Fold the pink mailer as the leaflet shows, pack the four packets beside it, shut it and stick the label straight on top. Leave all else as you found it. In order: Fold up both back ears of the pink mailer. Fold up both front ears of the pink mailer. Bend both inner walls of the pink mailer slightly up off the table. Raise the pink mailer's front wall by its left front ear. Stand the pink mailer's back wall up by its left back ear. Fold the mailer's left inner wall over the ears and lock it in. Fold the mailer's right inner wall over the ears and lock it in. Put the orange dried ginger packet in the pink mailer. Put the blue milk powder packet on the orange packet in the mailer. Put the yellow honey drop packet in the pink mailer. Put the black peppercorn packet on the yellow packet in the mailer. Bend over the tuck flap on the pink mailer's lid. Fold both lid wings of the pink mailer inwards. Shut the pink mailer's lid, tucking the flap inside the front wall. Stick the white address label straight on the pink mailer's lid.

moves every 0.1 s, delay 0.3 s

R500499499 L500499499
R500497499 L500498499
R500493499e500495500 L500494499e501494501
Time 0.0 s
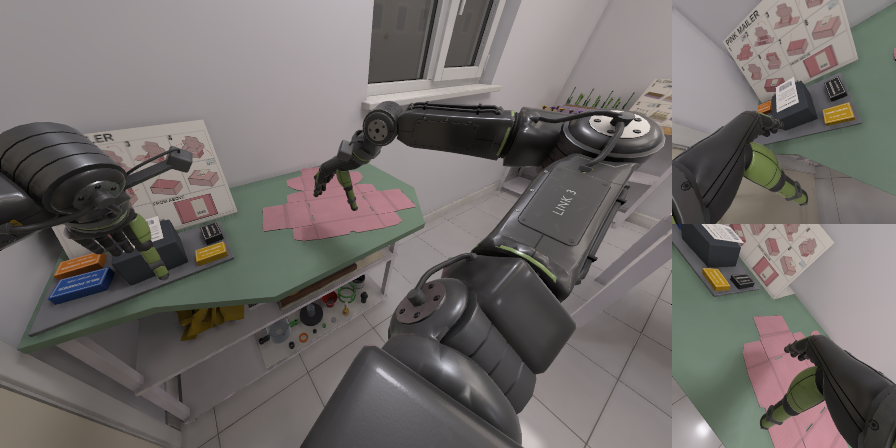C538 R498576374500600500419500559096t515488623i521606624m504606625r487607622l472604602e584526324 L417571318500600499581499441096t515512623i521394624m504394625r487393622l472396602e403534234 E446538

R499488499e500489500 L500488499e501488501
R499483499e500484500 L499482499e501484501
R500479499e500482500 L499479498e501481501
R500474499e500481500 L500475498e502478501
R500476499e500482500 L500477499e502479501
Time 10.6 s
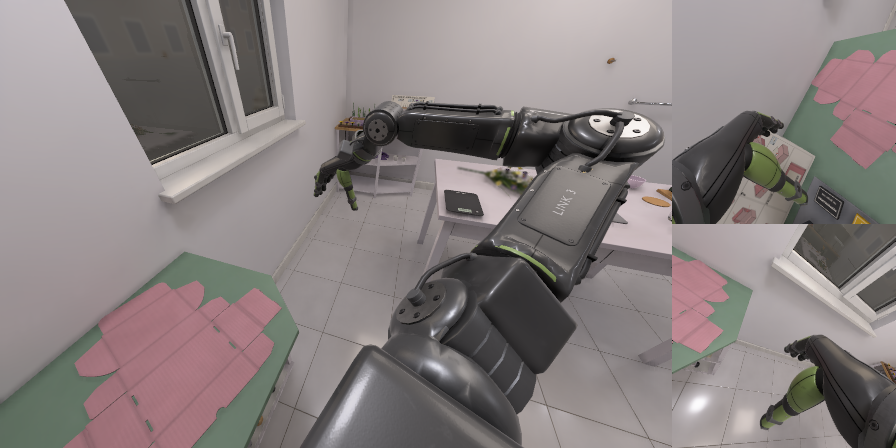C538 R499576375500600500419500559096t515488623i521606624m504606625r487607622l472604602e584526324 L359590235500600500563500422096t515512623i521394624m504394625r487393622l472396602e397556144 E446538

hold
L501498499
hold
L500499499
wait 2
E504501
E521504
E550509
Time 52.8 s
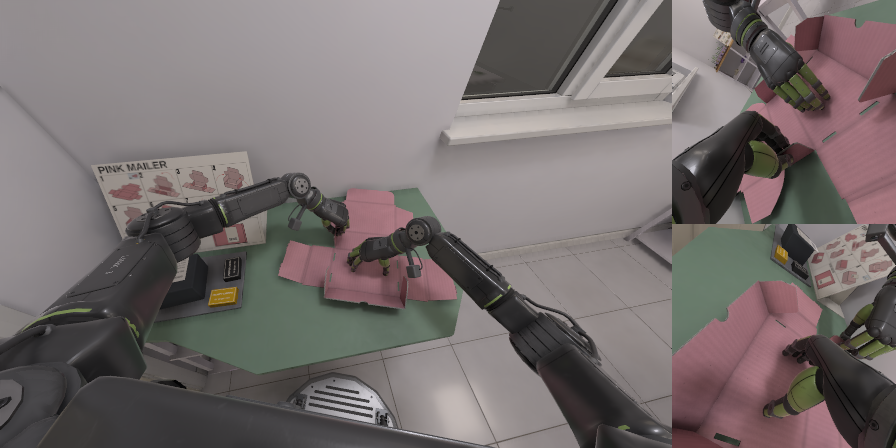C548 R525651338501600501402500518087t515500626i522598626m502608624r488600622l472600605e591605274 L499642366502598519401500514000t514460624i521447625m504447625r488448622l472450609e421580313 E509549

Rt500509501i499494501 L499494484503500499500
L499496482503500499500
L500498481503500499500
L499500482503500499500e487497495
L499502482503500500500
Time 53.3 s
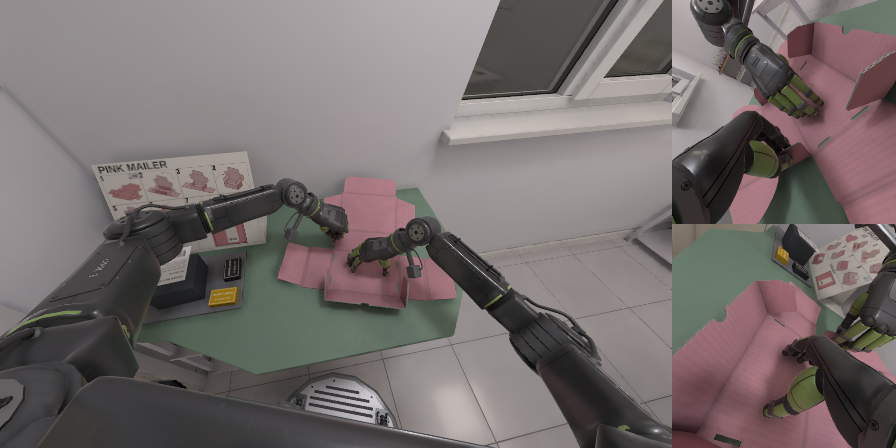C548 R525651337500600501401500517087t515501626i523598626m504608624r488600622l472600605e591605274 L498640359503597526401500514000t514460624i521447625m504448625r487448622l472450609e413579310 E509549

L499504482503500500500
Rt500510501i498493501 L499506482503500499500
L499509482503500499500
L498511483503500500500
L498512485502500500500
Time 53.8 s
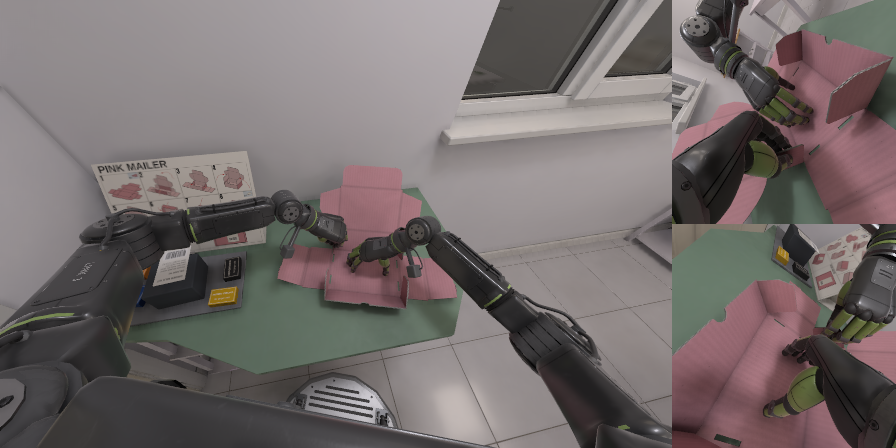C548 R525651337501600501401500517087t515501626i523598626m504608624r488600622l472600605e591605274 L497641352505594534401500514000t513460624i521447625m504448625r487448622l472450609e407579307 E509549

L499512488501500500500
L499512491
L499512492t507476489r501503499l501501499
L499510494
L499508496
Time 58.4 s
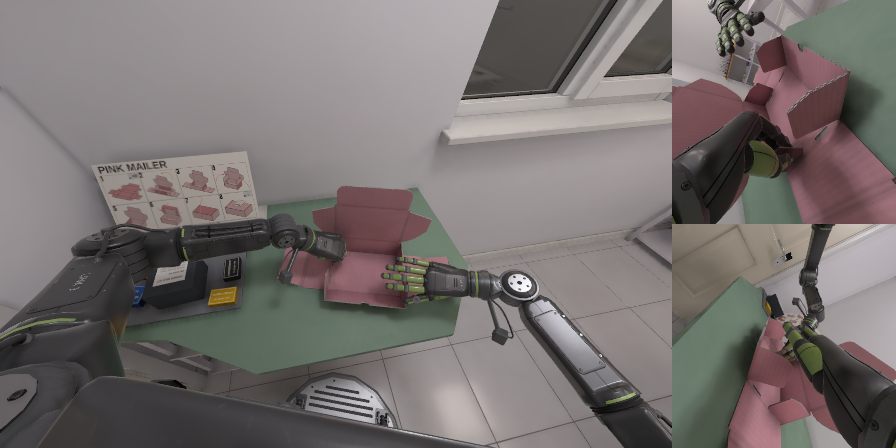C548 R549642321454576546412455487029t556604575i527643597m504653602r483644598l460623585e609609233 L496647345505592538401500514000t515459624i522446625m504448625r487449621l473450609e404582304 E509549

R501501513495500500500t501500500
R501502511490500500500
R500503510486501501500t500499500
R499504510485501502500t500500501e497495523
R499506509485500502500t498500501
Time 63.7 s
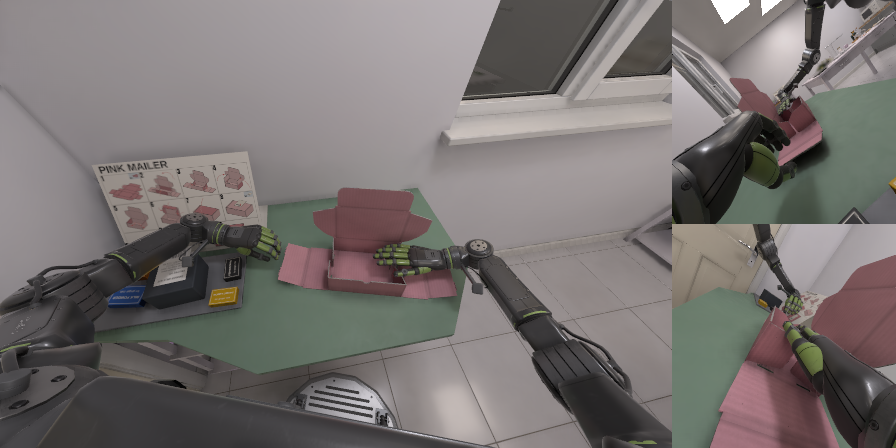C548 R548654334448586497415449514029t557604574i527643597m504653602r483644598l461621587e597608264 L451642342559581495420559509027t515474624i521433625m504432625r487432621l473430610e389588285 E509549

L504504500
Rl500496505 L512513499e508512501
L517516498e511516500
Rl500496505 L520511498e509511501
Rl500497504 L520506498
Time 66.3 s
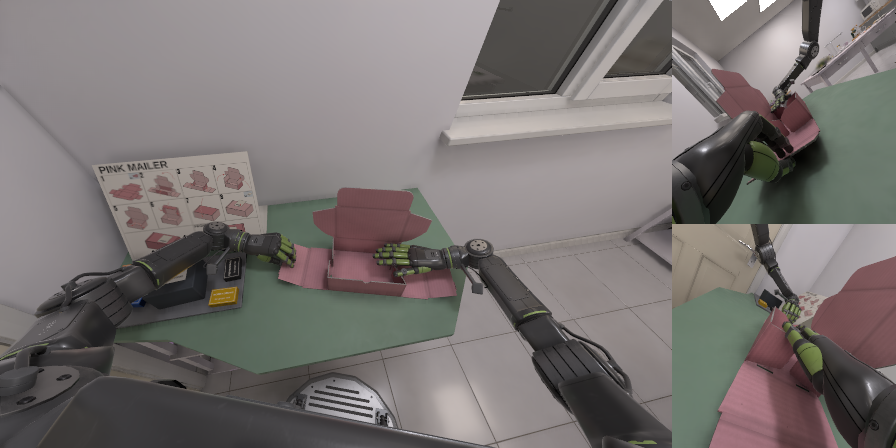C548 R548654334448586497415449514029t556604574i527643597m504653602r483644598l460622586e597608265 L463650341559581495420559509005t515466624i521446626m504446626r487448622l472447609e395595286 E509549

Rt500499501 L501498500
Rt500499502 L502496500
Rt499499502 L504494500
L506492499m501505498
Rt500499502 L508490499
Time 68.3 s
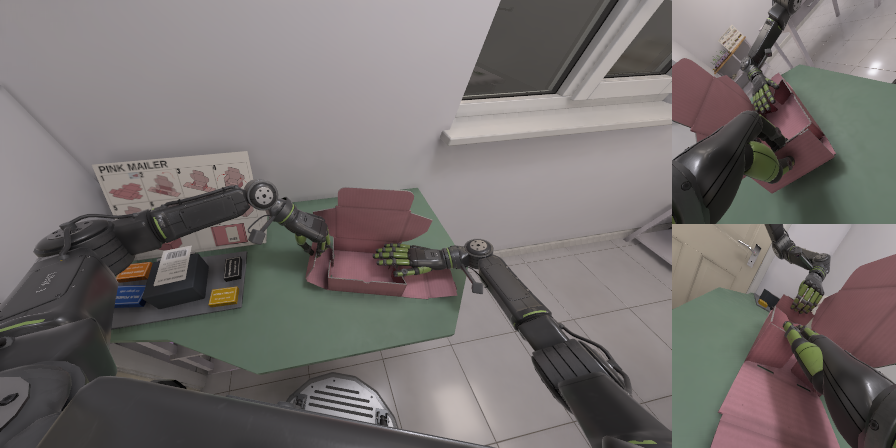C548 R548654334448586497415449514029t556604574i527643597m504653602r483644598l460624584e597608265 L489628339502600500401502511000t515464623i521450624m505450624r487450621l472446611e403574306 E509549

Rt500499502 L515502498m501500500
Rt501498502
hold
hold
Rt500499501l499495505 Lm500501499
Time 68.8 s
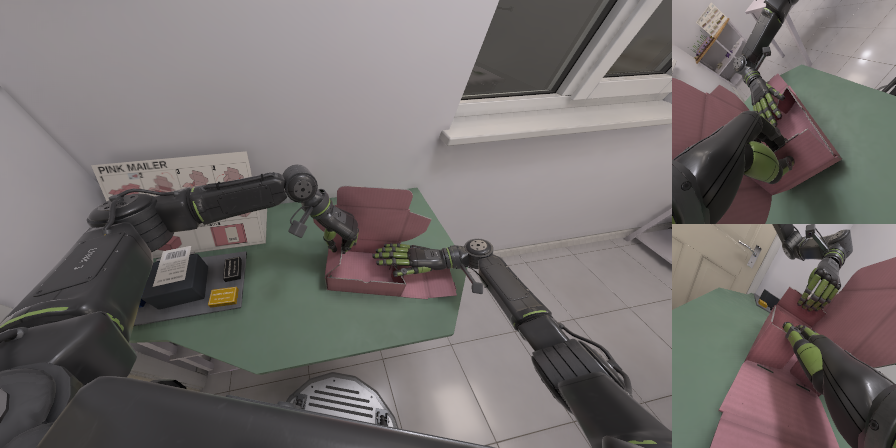C548 R547654334448585497415449514029t556604575i527643597m504653602r483644598l460624584e597608265 L502625337492600501401492511000t515464623i520450624m504449625r487450621l472446610e414572314 E509549

Ll504506497
Rt499500501l499495505 Lt501490497i500502499m500501500r501502499l502504499
Lt500499500i500501500m500500501r500501500l500501500
Rt499499502l500496505 Lt500502500i500498500m500498500r500498500l500498500
R500511496t501499502 Lt500504500i500496500m500496500r500496500l500495500
Lt500509500i500488500m500488500r499486500l501489499
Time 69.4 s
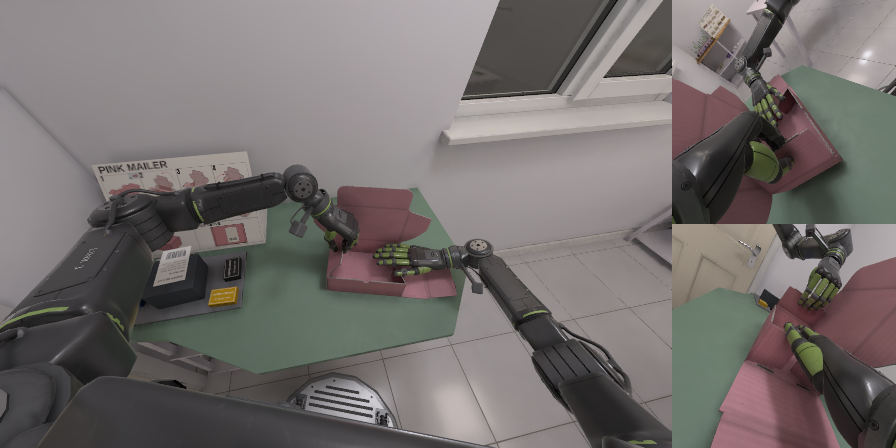C548 R548654334448586497415449514029t554604574i527643597m504653602r483644598l460622586e597608265 L502624337492600501401492511000t515464623i520449624m505449625r487449622l472445611e414572314 E509549

Lt500524501i500480501m500476501r500477500l502474498
Lt500523501i500476501r500475500l500479499
Rt500499501 Lt500513500i501481500m500485500l501486499
Rl499495506 Lt500502500i501490500m500491500l500494499
Ll500497500
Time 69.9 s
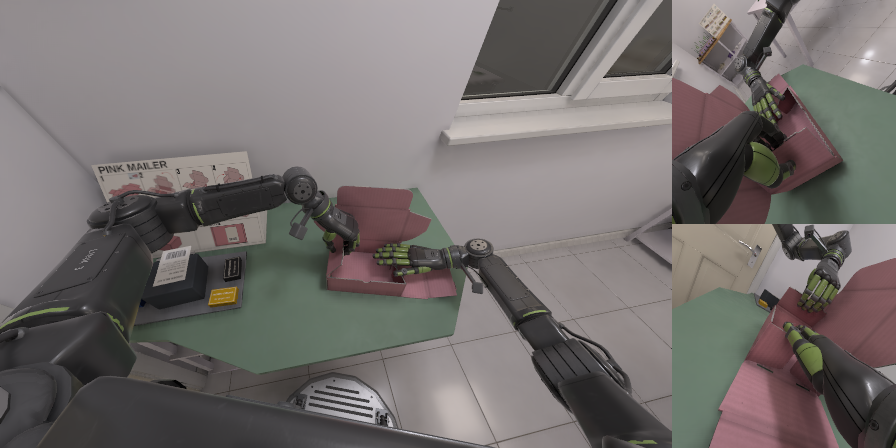C548 R548654334448586497415449514029t556604575i527643597m504653602r483644598l460623585e597608265 L502625337493600501401493511033t515480624i520434625m504432625r487431622l473426610e413572313 E509549

Rl499495505 Li500499500
Rt499499502
Rt499499502l499494506 L494494501500500498500
L481482503499500495500t501499500
Rl499494506 L468476505499500492500
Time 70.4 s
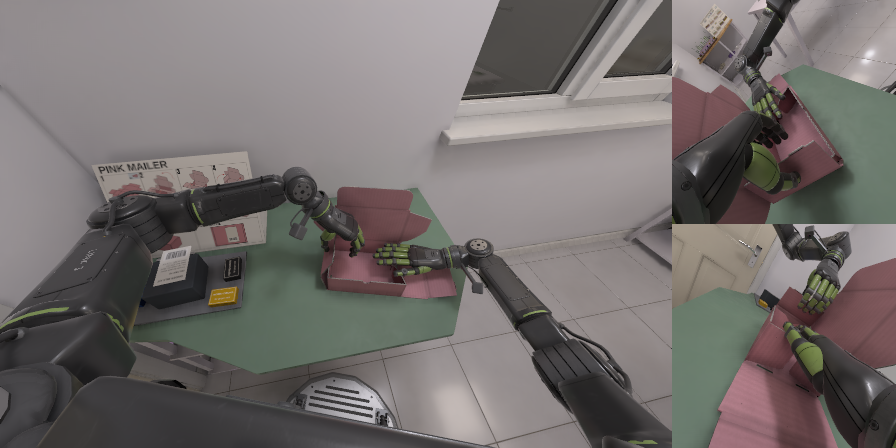C548 R548654335448586498415449513029t556603574i527643597m504653602r483644598l460624584e597608265 L502625337493600501401493510054t515488624i521420625m504419625r487419622l473416609e413572313 E509549

Rt500500501l498495505 L460479506499501490500
R501514495l498495504 L455487506499501488500
Rt499500500 L450497507498500487500
R501514495t499500500l499496503 L448505508498500487500
Rt499500500l499496503 L448510508498500486500e473503469
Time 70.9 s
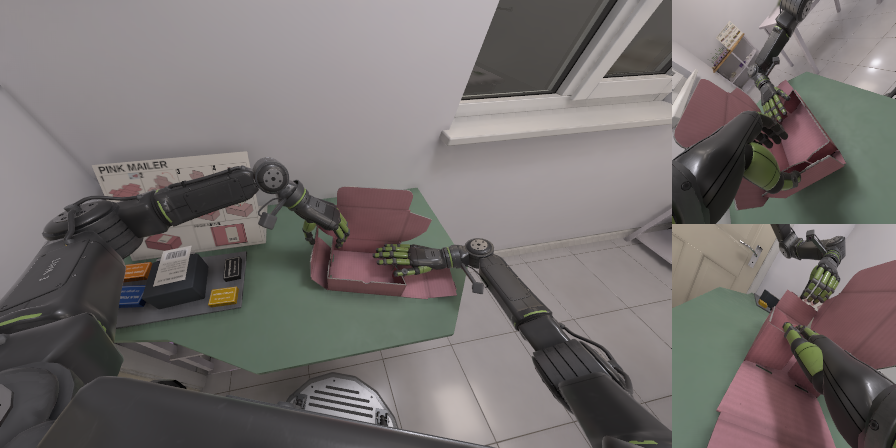C548 R548653335448586499415449513030t556603575i527643597m504653602r483644598l460622586e597608265 L488616340507600500401506511053t515487624i521420625m504419625r487419622l473416609e397571303 E509549

Rt499500500l498497502 L456520507498500484500
Rl498497501 L470536505498500483500
Rl498498500 L490544502498501484500
Rl499499499 L511540500498501484500
Rt497501501l499499499 L526530499499500485500
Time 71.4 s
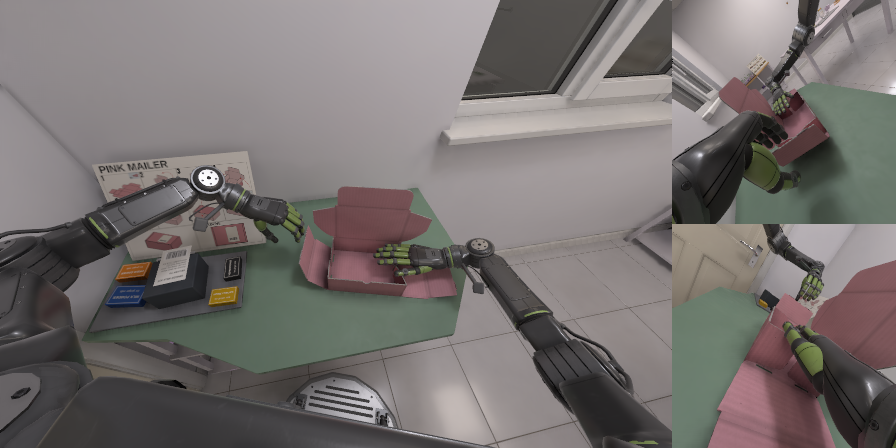C548 R548653335448586499415449513029t556603574i527643597m504653602r483644598l460622586e598608265 L462622343534594498407534510053t515487624i521420625m504419625r487419622l473416609e385576288 E509549

Rl499499499 L535520497499500487500e520525504
Rt498500502l498500498 L538512497499500489500e520523504
Rt498500502l498499499 L538508496499500490500e522526501
Rt499499501l498499499 L534503496499500492500m499500500
Rl498499499 L528496497500500497500
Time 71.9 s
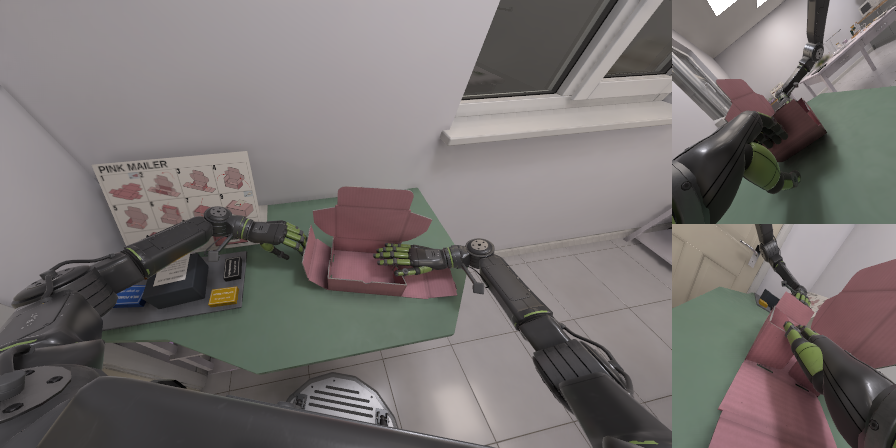C548 R548654334448586498415449513029t555604574i527643597m504653602r483644598l460625583e598608265 L473639342559580495420560509053t515487624i521420625m504419626r487419622l473416609e395592289 E509549

Rt500499501l498499498 L523492498501500505500
Rt498500502l498499499 L523489498501500511500i500500501
Rt500499502 L524490497501500515500i500496501
R501507497t498499504l500498500 L525492496502500518500i500493501m500495501
R501505497t499498504l501498502 L526494496502500519500i500490501m500494501
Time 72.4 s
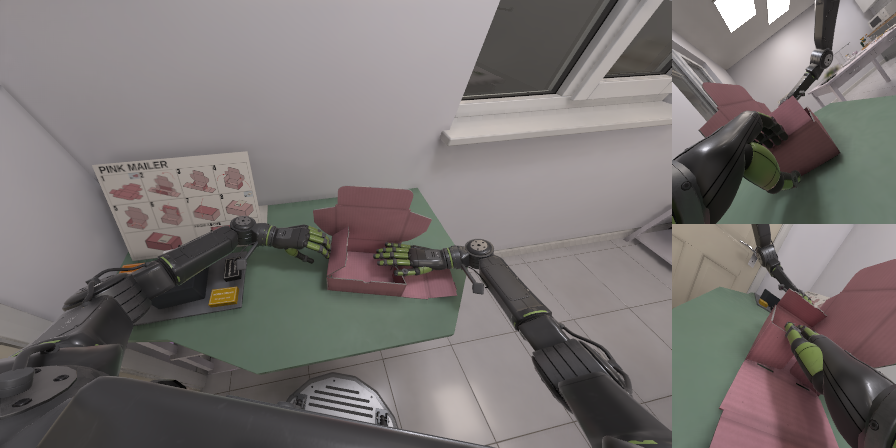C548 R548655334449586497415450514028t554605573i527643597m504653602r483644598l458627579e597608265 L488638341562578494423563509049t515487624i521424624m504422625r487419622l473416609e400595291 E509549

R501503497t500498503l502498503 L525498496502500519500i500490501m500494501e511477525
Rt501499501l502498504 L518500497502499515500i500492500m500495501e510480521
Rt502500499l502498504 Lm500499500
Rl501499504 L500498498501500502500i500502500m500501500
Rt501501498l501499503 Li500504500m500503500
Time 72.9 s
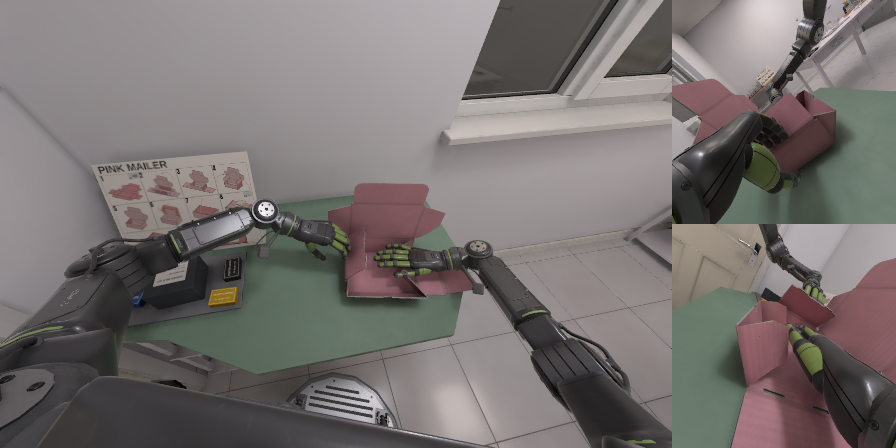C548 R548656333449586494414451515029t553604576i527643597m504653602r483644598l459625580e597608264 L499636339534594497407534510055t515487624i521417626m504418625r487419622l473416609e403584301 E509549

Rl500498503 Li500504500
Rl500499501
hold
Rt501500500
hold
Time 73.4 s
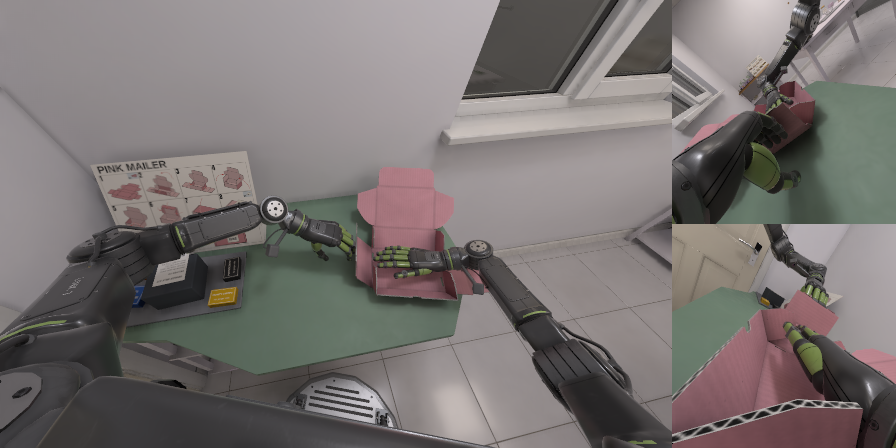C548 R548656333450586494414451515029t556604574i527643597m504653602r483644598l460622585e597608264 L500636339531595498405531510054t515487624i521419625m504419626r487419622l473416609e403583302 E509549

R500497499t501499500 L499497499t500495500i500505500m500505500r500505500l500504500
R500483499t499500500 L494486500t500488500i500512500m500512500r500512500l500511500
R501467498 L489471501i500512500m500512500r500512500l500511500
R507462493504500500500e521490487 L491458503t500499500i500501500m500501500r500506500
R514465487509500499500t497501500 L498451505500500501500t500493499i500504499m500502499r500503500l500505500
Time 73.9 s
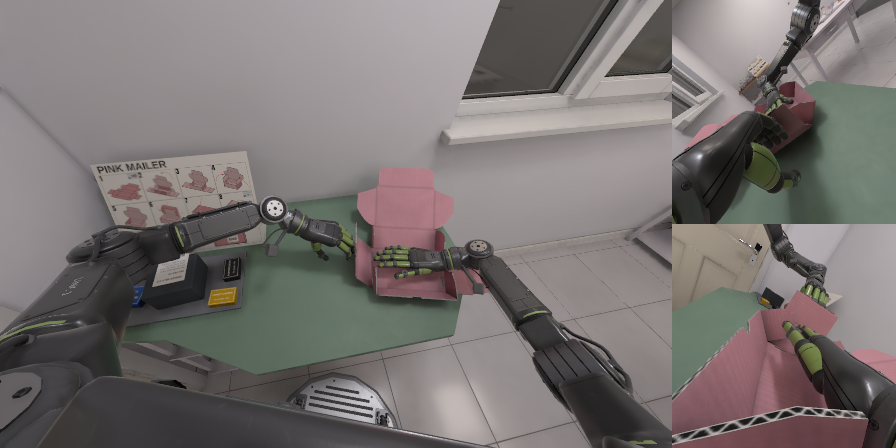C548 R548653332450586494414451515030t558603574i527643597m504653602r483644598l460622585e598607263 L499633339531595498405531510044t516483624i521424626m504424626r487424622l473421610e402582302 E509549

R521472482514500499500t501500500 L513459510503500506500t499497500i500503500m500502500
R526480479516500499500t501500500 L527473513506499511500
R528484479516500499500t501500500 L536486514509499514500t500497500i500502500m500502500e538476530
R528484478517500499500 L538494515510499516500t501488498i500506499m500504499e542474528
R527483478517500499500 L537498514510498516500t501500500i500501500m500501500
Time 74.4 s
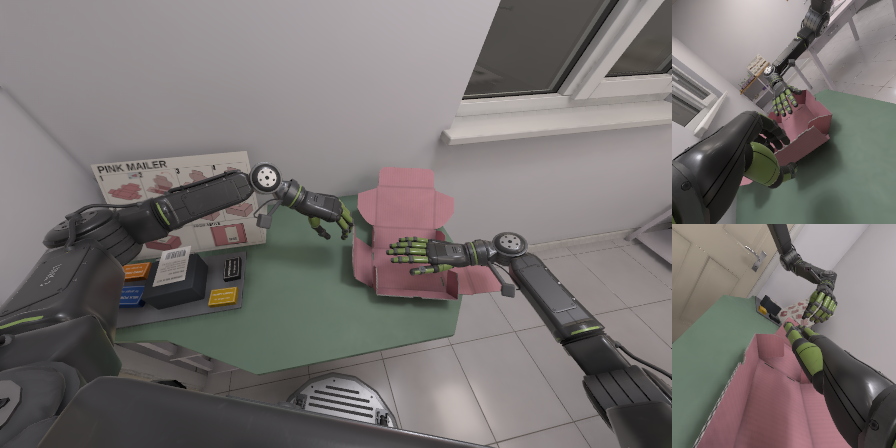C548 R557637326452587511413451506029t556604574i527643597m504653602r483644598l460623585e611603250 L502613344523597502403523511028t515474624i521432625m504431626r487432622l473430610e405571308 E509549

R526484478516499499500 L536499514510498515500t500503500i500499500
R525484479516499498500 L537501514510499515500
R523485480515500498500t501499500 L536505513510499515500
R515490487510500499500 L526521509508499511500
R506496494504500500500t499500500 L513536505505500506500
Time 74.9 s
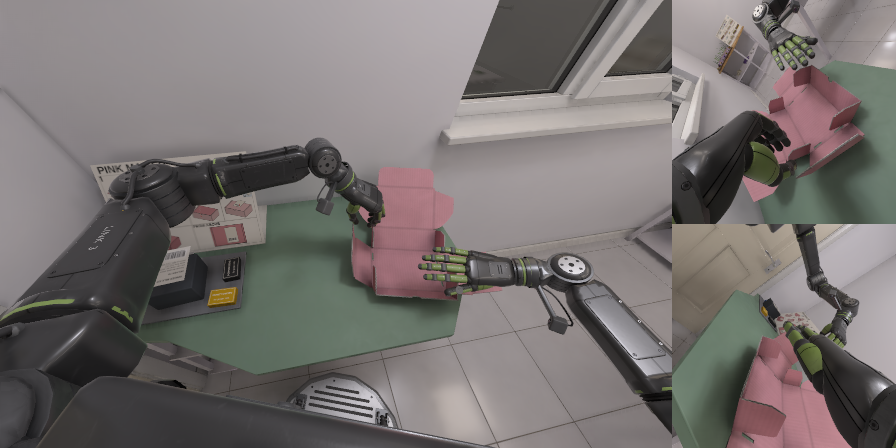C548 R572628316454580537412454491029t556604574i527643597m504653602r483644598l460623585e620596230 L521613353493598520401491510025t515473624i521433625m504433625r487432622l473430610e431560321 E509549

R499498499501500500500t499500500 L502530502
L499513501
Le501498500
L500500498500500500500
L500498498
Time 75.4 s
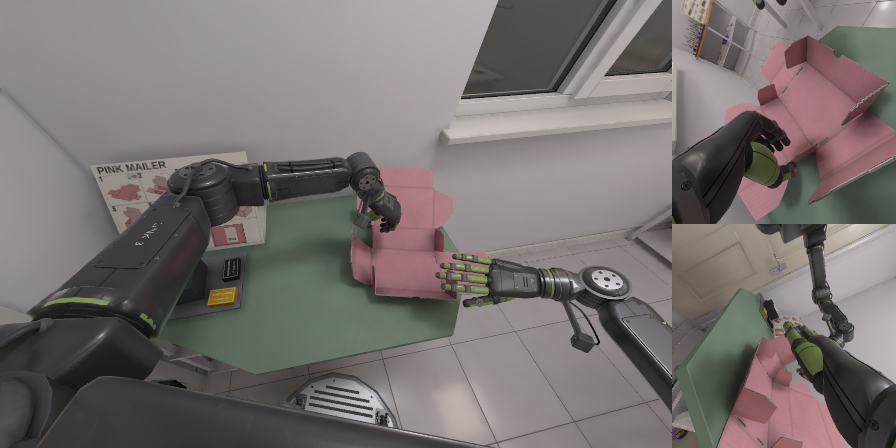C548 R576625313455577545411456486029t555604574i527643597m504653602r483644598l460623585e621593224 L528624357482594527403479508026t515474624i521433625m504433625r487432622l473430610e444563322 E509549

hold
R499499499
hold
L498499499
L497499498
hold
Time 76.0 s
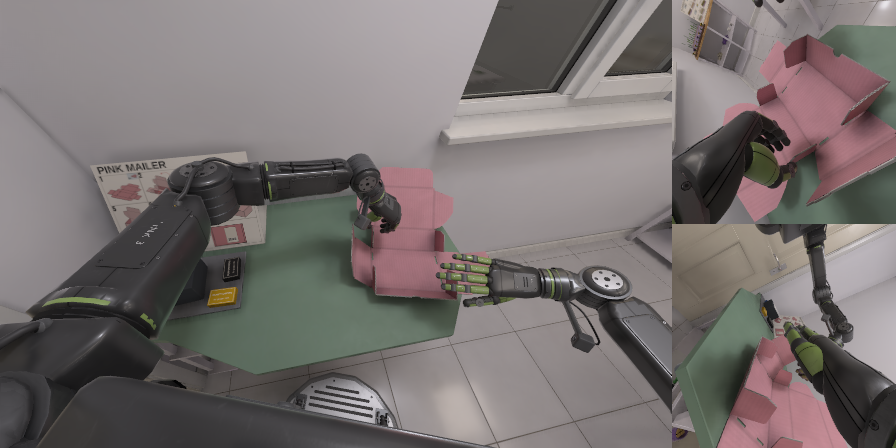C548 R576625313454577545412455486029t555604574i527643597m504653602r483644598l460623585e621593224 L528625357482594527403479508026t515474624i521433625m504433625r487432622l473430610e444562322 E509549

hold
hold
L499511500
L498523500
L498526499
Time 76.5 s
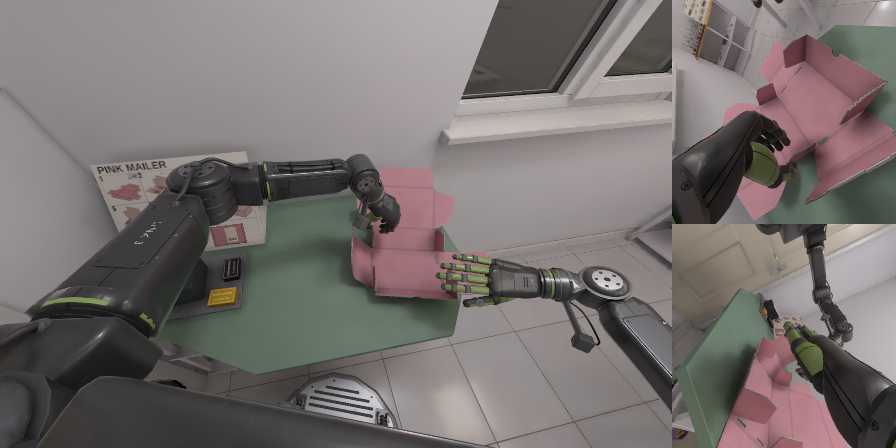C548 R576625313454577545412455486029t555604574i527643597m504653602r483644598l460623585e621593224 L528625356482594527403479508026t515474624i521433625m504433625r487432622l473430610e444562322 E509549

L499523499
L499520499
L499516499
L499509500
L499502500
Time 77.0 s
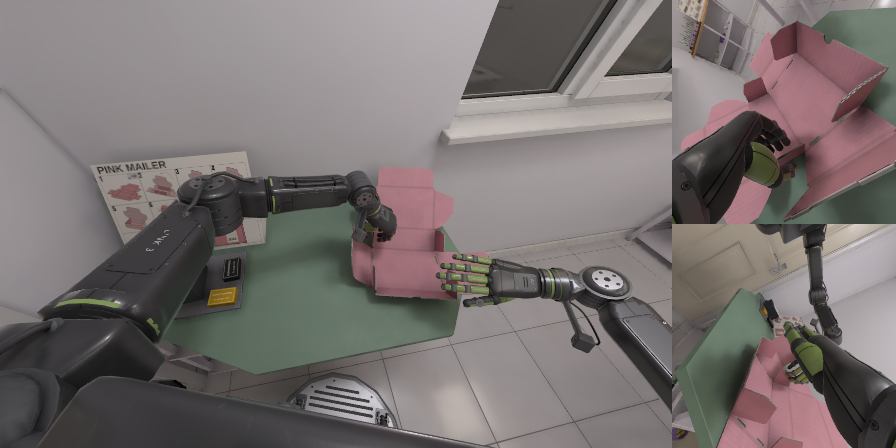C548 R576625313454577545411455487029t555604574i527643597m504653602r483644598l460623585e621593224 L528637356482595527403479508026t515474624i521433625m504433625r487432622l473430610e445569321 E509549

hold
hold
Lt500496500i500504500m500505500r500506500l500505500
hold
Li500504500m500506499r500506500l500505500
Lt500497500i500504500m500506499r500506500l500506500
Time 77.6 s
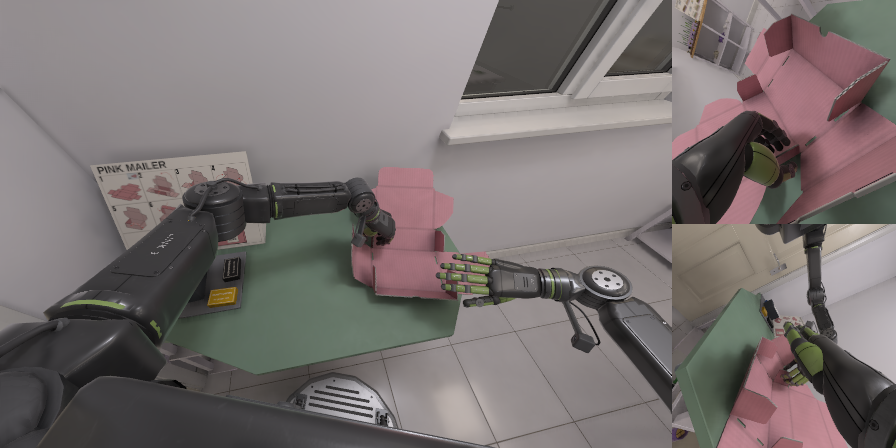C548 R576625313454577545412455486029t555604574i527643597m504653602r483644598l460623585e621593224 L528640357482594527403479508025t515473624i521433625m504434626r487433622l473431610e446571321 E509549

Lt500497500i500504500m500505500r500506500l500506500
Lt500497500i500504500m500504500r500506500l500506500
Lt500497500i500504500m500504500r500506500l500506500
Lt500496500i500504500m500505500r500506500l500506500
Li500505500
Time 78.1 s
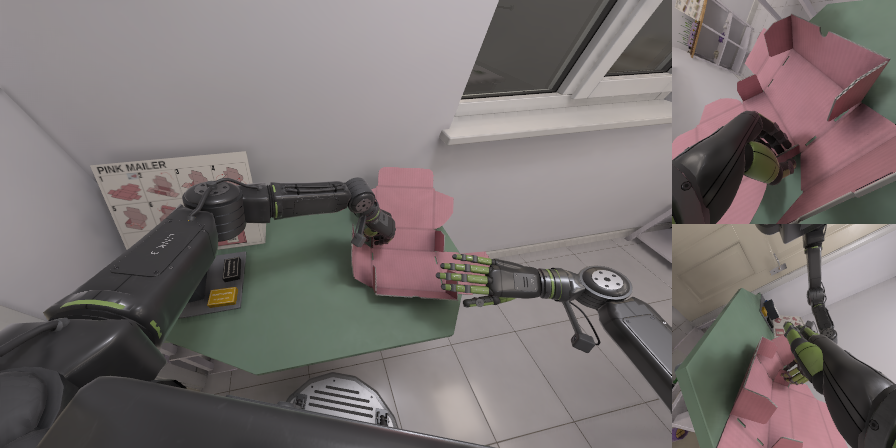C548 R576625313454577545412455487029t555604574i527643597m504653602r483644598l460623585e621593224 L528640357482594527403479508012t515468624i521440625m504443625r487443622l473441610e446570321 E509549

Lt499496500i500505500m500504500
Lt499496500i500505500m500503500
Lt500497499i500502499m500501499r501503499l500503500
Lt502487495i500505497m501503498
Lt503478491i499509495m501506496
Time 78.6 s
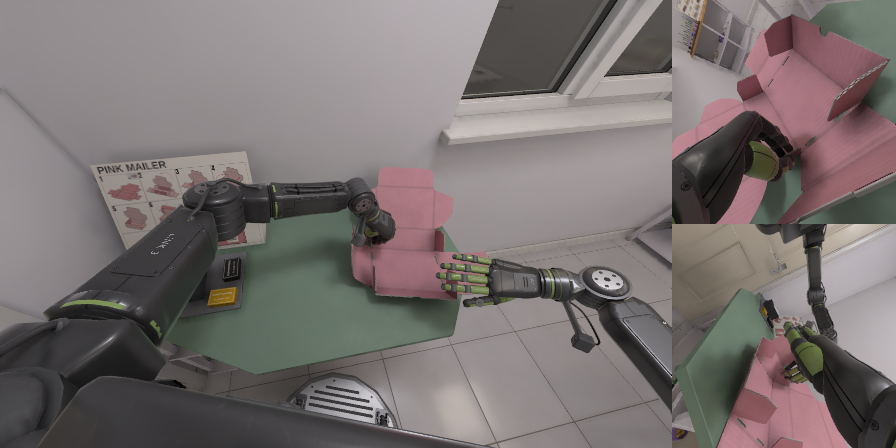C548 R576625313454577545412455486029t555604574i527643597m504653602r483644598l460623585e621593224 L528640357482594527403479508002t515464625i521447626m504448626r487449622l473446610e446570321 E509549

Lt503477490i499511495m501507497r500503498
Lt502479491i499512495m500507497
R498499499 L498499499i499513495
R497499499 L496499499
R494499500 L493498499
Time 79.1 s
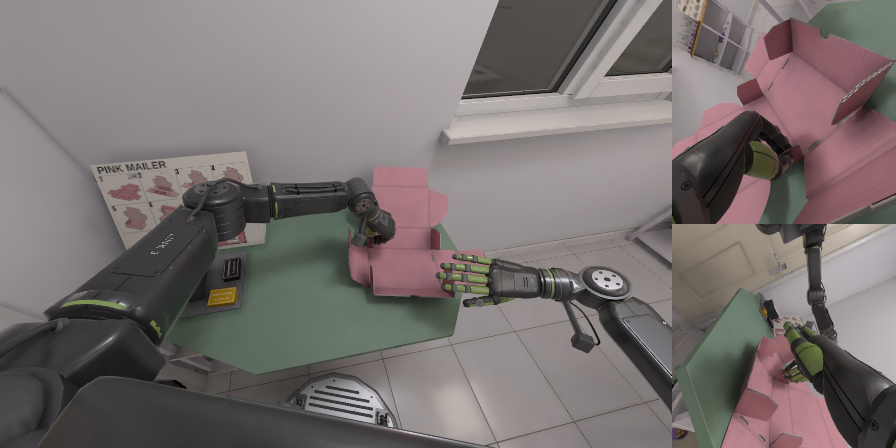C548 R576625313454577545412455487029t555604574i527643597m504653602r483644598l460623585e621593224 L528640357482595527403479508000t516460623i521446625m504448625r487451621l473449610e446571321 E509549

R492499501 L491498498
R488498501 L487499498
R484498501e499501504 L483499498
R480499502e498503505 L477499498
R476499503e496506506 L471499498500501500500i500514494r501500500
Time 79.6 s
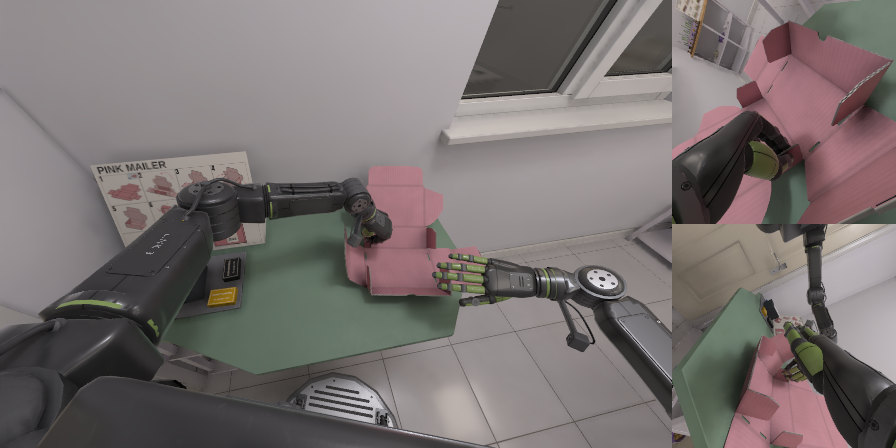C548 R573625313454577545412455487029t555604574i527643597m504653602r483644598l460623585e621594225 L524640356482594527403479509000t516460623i519447625m504449625r487451620l473449610e442570320 E509549

R472498504e495508508 L467499498
R470498504 L465499497
R470499504 L466499497500501500500e471495494
R473499503 L469499497
R477498502 L473499498t501481492
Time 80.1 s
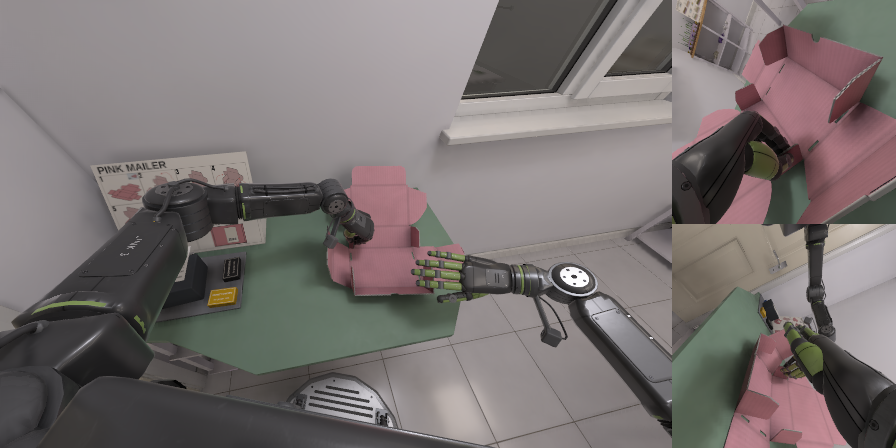C548 R560625316455577545411456487029t555604574i527643597m504653602r483644598l460623585e619597228 L509640355482594528403479509000t516460623i519446625m504449625r488452620l473449610e427570318 E509549

R483499502 L480499498
R489499501 L488499497
L494500495501501500500
L497501493502501500500
L498502491502500500500
